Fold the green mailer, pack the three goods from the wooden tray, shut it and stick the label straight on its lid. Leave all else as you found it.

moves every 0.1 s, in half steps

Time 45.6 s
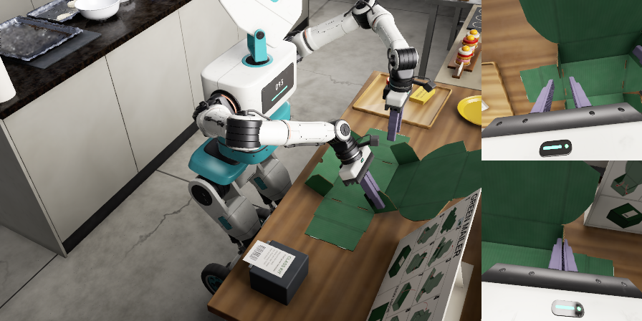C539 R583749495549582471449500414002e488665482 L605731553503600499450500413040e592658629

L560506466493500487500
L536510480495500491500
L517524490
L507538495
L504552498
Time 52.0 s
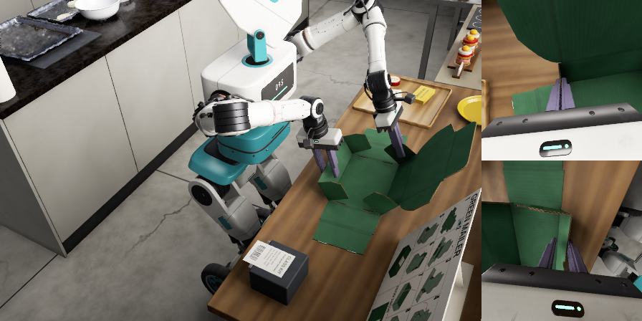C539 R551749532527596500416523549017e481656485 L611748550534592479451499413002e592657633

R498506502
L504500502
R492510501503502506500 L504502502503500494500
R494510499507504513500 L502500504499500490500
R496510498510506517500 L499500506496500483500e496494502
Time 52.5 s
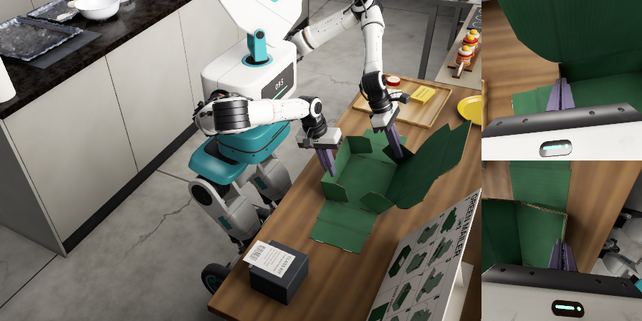C539 R552748532528596500415524547003e482655485 L610748550537590477450498413002e591656633

R498510496514506524500 L497500508492500477500e498498504
R498510496517506530500 L497500510491500473500e496496500
R498512496517506528500 L495500510489500473500e500502496
R496512498512506519500 L497500510487500470500e509514493
R494512499507506511500 L497502510487500470500e508518483
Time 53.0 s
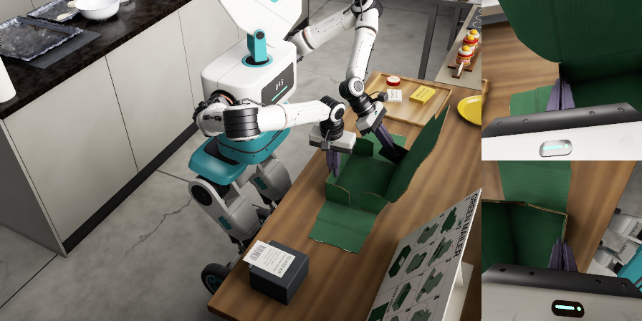C539 R554748531509599510412503548003e487660485 L607749551556576466449499414002e592657633

R492512499505506507500 L497502508487498470500e501514470
L497504508487498470500
L497504508487498470500
L497504508487498474500
L499502506490498479500
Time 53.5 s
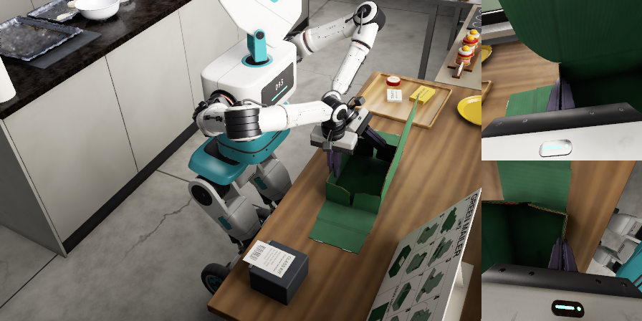C539 R554748531508599511412502548003e488660485 L604750553572554457449499414002e592662624

L502500504493496487500
L504502504497496492500
hold
hold
R492512499505506507527
hold
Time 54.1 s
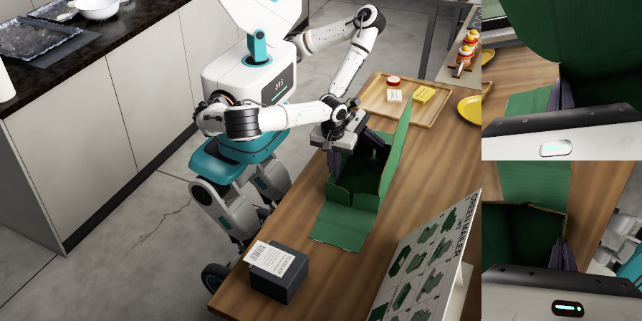C539 R554748531508599511412502548003e488660484 L604750553574551456449500414002e592663622

L504502502
R492512499504506504500
hold
hold
R500496500
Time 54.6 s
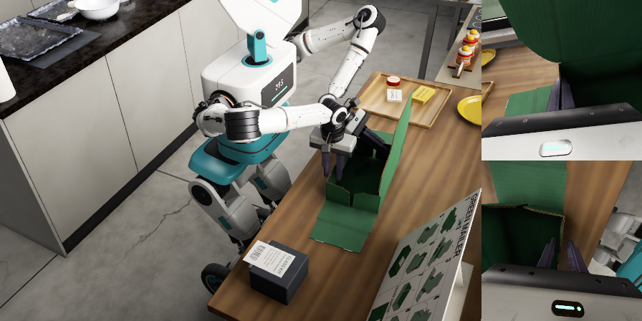C539 R553749531507599512413500550030e488661484 L604749553574551456449500414002e592663622

R498478498
R497456494500500500500
R496440485498490498500
R495436473496478498500e472486499
R496454459494462497500e479498494
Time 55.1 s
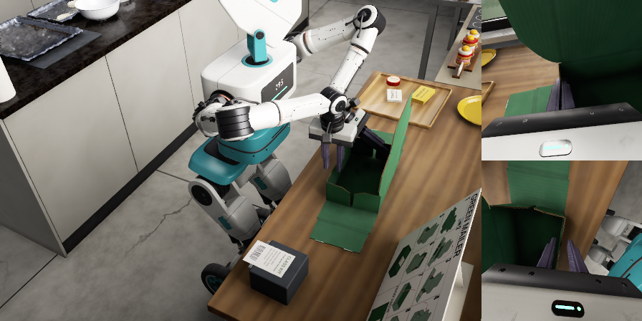C539 R552737528507599511410502543030e482658484 L604749553574551456449500414002e592663622

R499478450494448499500e485510488
R500490442492442499500
R503492436492444497470
R508496424494460497500
R511502413496476498500
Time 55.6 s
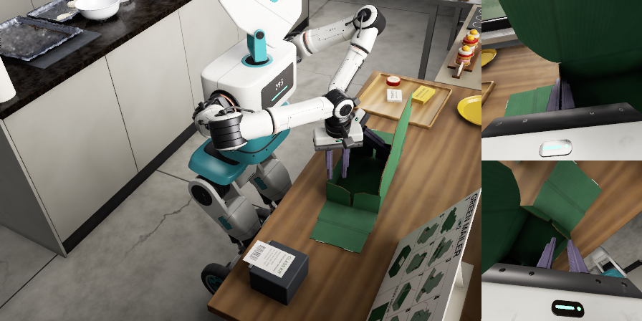C539 R552733510505600508400505497030e478663480 L604749553574551456449500414002e592663621

R508510406498480500500
R498516405498476500500e481522486
R480524409496462498500e466524482
R463530416494446495500e454532479
R454534419497438494500e450536481
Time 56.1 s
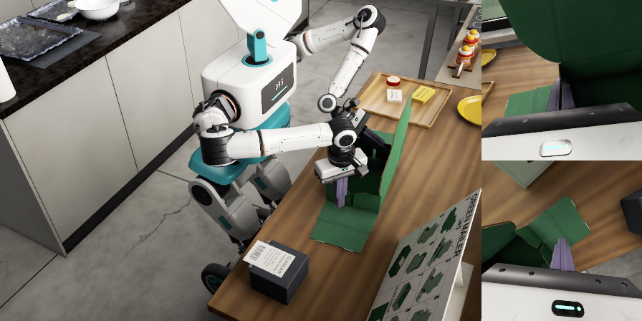C539 R549738485504600508407507464000e471671475 L604749553574551456449500414002e592663621

R454534421496438496500
R456536423496440496500
R461538431499446494500
R474548457503466494500
R490554481507486495500
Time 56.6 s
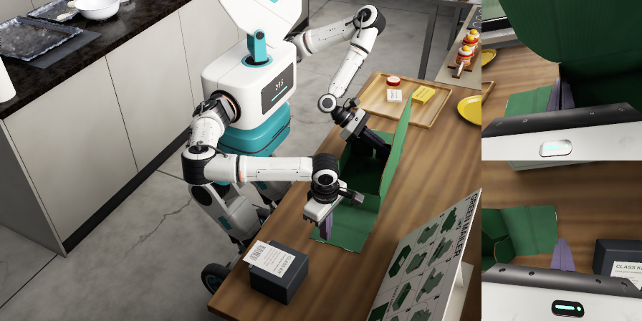C539 R538749467506599510435512425000e460681471 L604749553574551456450500414002e592663622

R498548496507496495500
R504536504506502497500
R504518504504504498500
hold
hold
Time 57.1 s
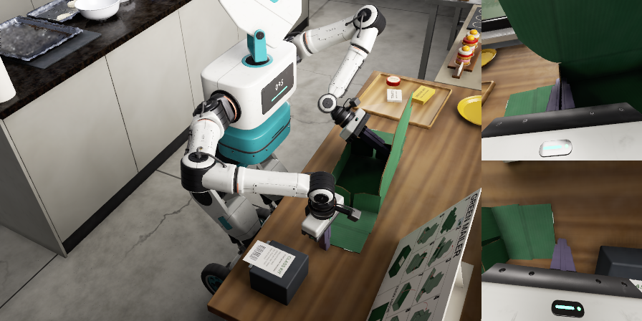C539 R538757467508598515436517425000e458685470 L604749553574551457450500414002e592663622

hold
R516502486509500495500 L504504502492500497500
R529502475517500492500 L506504505488500501500
R522504482521506492500e520506498 L506506505486498502500
R508502499521510494500 L506504505486498500500
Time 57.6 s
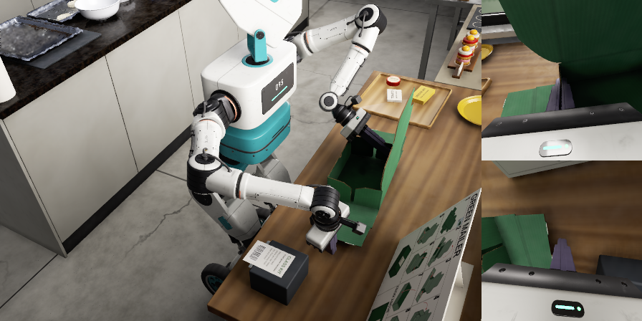C539 R542757463514595527435530430000e462687470 L605749554572550453449492414002e594664625

R508504517513506495500 L504504502490498499500
R516504534504502498500
R519486532508504499500 L502504498501498494500
R514462524515508496500 L502504498505498490500
R513444526517510496500 L500504496507500489500
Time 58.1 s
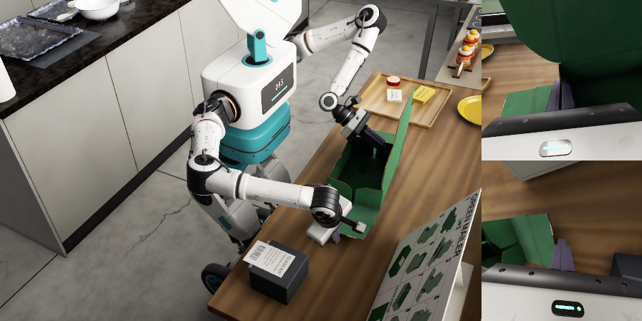C539 R545752470519591537432539438000e462687470 L605749554573550454450494414002e594664625

R516432534514508498500 L500504496507500491500
R522426541510506497500 L500504496505500492500
R525428547502496496500e513470505 L500504496503500492500
R528432555483464490500e529458509
R532438560465438486500 L502504498
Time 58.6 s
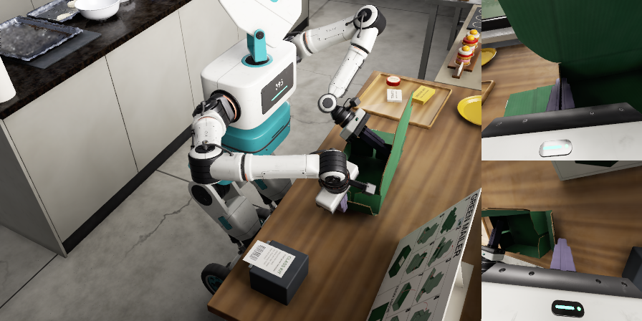C539 R552733483519591536445540427000e465680471 L604749553574551456450499414002e592663622

R532454558462452498500 L504504500499500494500
R527472551467482510500 L504504500
R518484534472498515500
R508490517476502514540
R504496504487500507540
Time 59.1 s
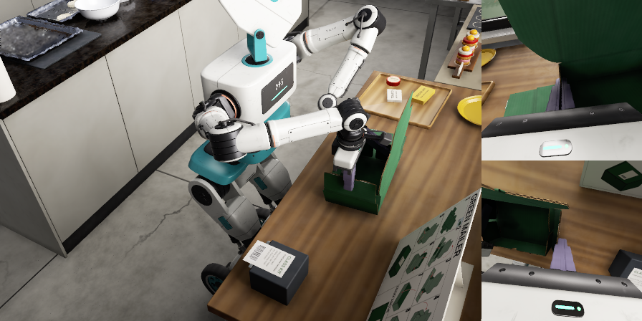C539 R557727493506599511455512412000e478669477 L604749553574551456449499414002e592663622

R502500500498500502540
R500502498500500500540
R500502500500500500540
R500500502500500500540
R500500500502500500526
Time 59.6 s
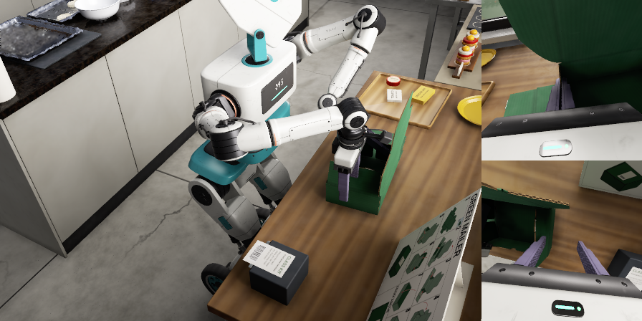C539 R557727493506599510455512412088e479668477 L604749553574551456449500414002e592663622

hold
R504502504
R513504526e513490509
R525508547
R528522553509500495500
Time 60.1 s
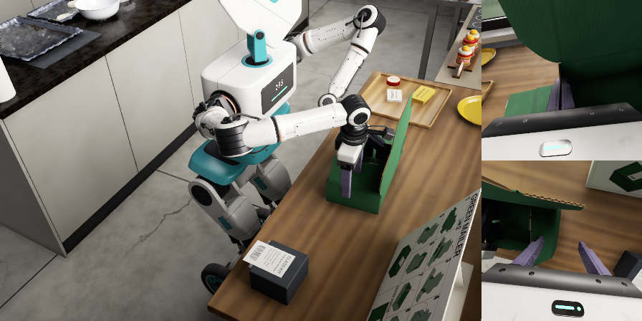C539 R561728500506599511455513412088e482667479 L604749553574551456450499414002e592664622

R525540547517500490500
R515550530519500490500
R508550517517500492500
R505544509511500495500
R502534504
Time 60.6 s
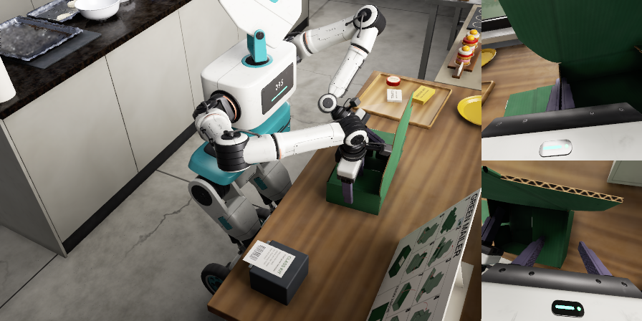C539 R564740506513596525456528415088e481675475 L604749553574551456449500414002e592663622

R500520500
hold
hold
hold
R500502500500498502469
hold
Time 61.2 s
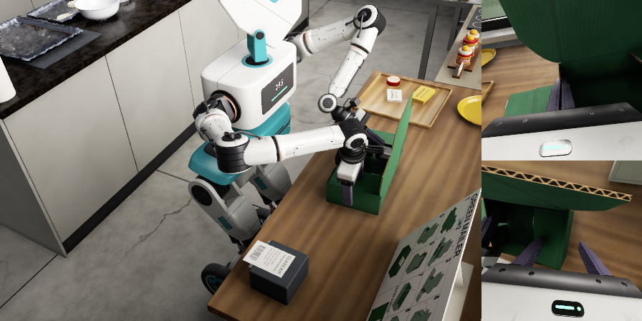C539 R564742506513596525456528415088e481676475 L604749553574551456449500414002e592663622

hold
hold
hold
hold
R503504506498500502500
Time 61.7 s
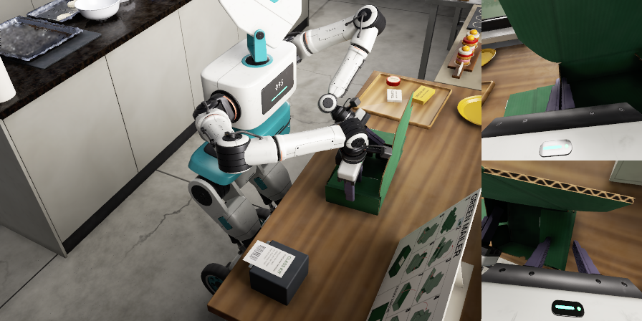C539 R564741506513596525456528415057e481676475 L604749553574551456449500414002e592663622

R512506521494500503500e519486510
R513514528489500505500e531482515
R508522515487500505500e527488513
R502528502485500508496
R500530498481500510500
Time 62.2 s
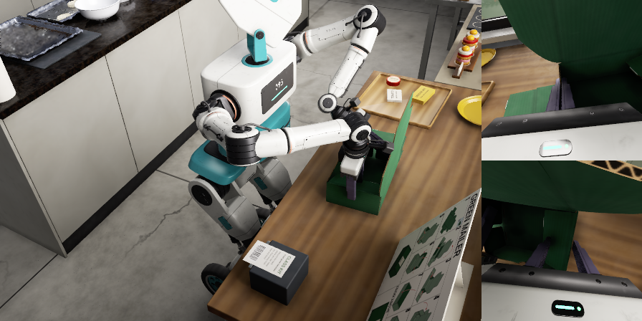C539 R566746510508598515455518412057e488673479 L604749553574551456449500414002e592663622

R498528496477500512489
R497526494474500515500
R495524491474500515484
R495524489479500512500
R495522489485500506490
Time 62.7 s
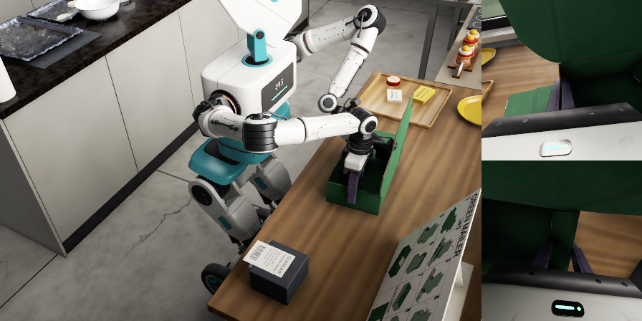C539 R565752508496600493454492411042e499670485 L604750553574551457449500414002e592663622

R493518489492500503500
R495512491498500502490
R493512489
R493512489498502504490
R493512489498502504490
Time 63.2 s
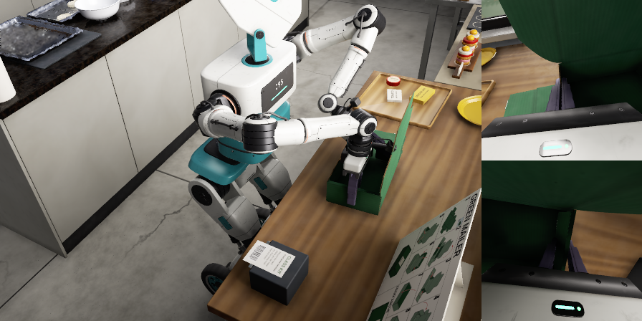C539 R564753506497600492454492411024e498670484 L604750554574551457450500414002e592663622

R493512489496500504490
R495512491494500503490
R495512491496500504491
R496512496502500502493
R498510500506502499494
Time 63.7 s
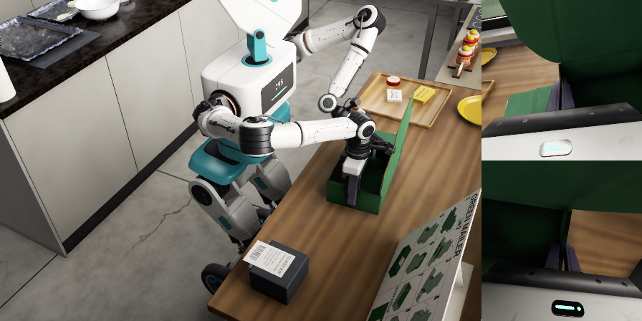C539 R563753505498600496455495411011e495672482 L604750554574551457450500413002e592663622

R498510500506502497495
R500508498504500498495
hold
hold
L502502496497500494528
hold
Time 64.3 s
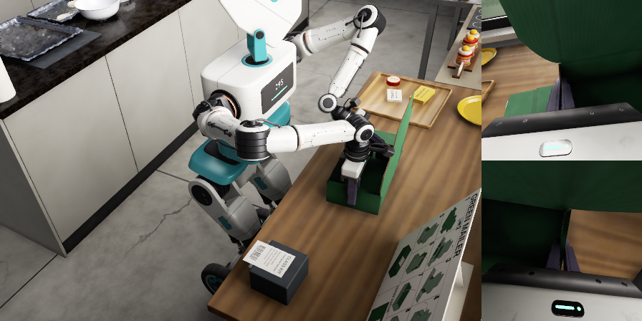C539 R563753505500600500454500411009e493673481 L604750554574551457450500414002e592663622

hold
hold
hold
hold
L502498500500500500500
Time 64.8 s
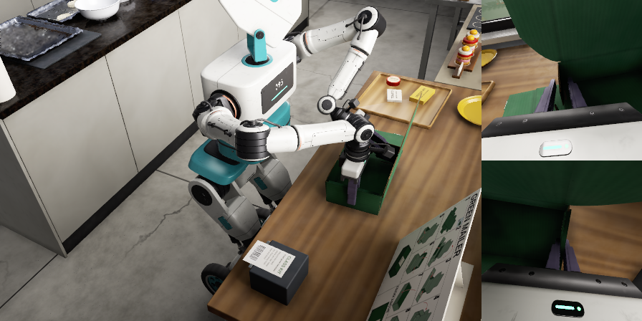C539 R564753505500600500455500411009e493673481 L604750553575549456450500414030e592664620

L496486504507498511500
L489472507514496522500
L481456510522494537500
L474446513527494549470e497462584
L473446527523496547500e505486585
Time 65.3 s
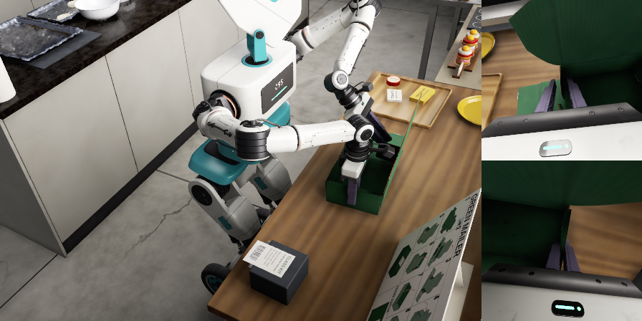C539 R564753505500600500455500411009e493673481 L600739557557576470453500411030e591655635

Re500496502 L483460546518498536500
L496478570512498523500
L510496590508500517500
L526516597509500525500
L538530593512500534500
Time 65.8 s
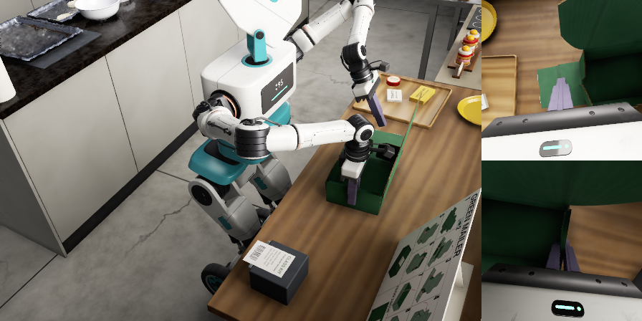C539 R564753505501600500454500411009e493672481 L602737579535591479454497411000e593659662

R500508500 L547536590514502540500e505558587
L547538588516502542500e501552566
L543540583516502540500e501546546
L538542573512502536500e503540528
L525550547503502526500
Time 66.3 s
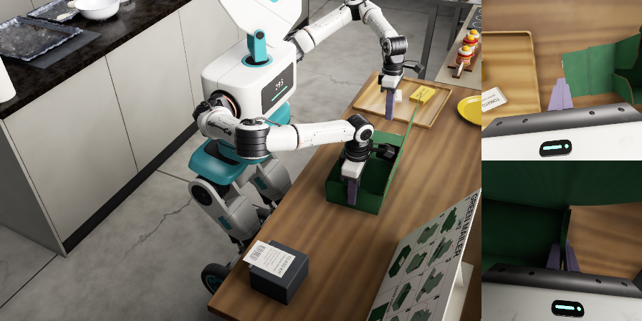C539 R564753505501600500454500411009e493672481 L613748601499599489454490412000e594673679

L512554519496502518500
L504548502495500510500
L498536496496500504500
L498520496
L500506498498500500500
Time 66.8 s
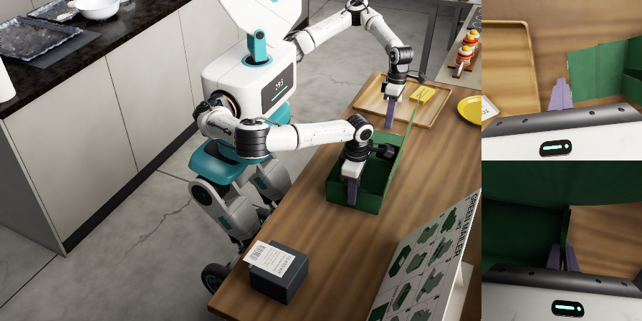C539 R564753505501600499454500411009e493672481 L613757601492599485455483413000e595680682

hold
hold
R498508498506500499500 L500502502492500503500
R498508498512500497500 L498502504483498508500
R498508498515502496500 L498502502481494512500
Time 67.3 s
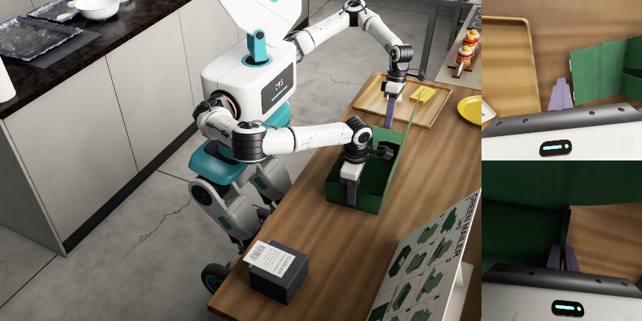C539 R563753505503600504455505411009e491673480 L613757602488596476457473414000e593682686

R498508498513502495500 L498502496483492512500
R498508498508500499500 L488504479489496507500
L480502462496498504500
R500508500500500504500 L484484464493496505500e505488487
R500508502495500506500 L489464475489494509500
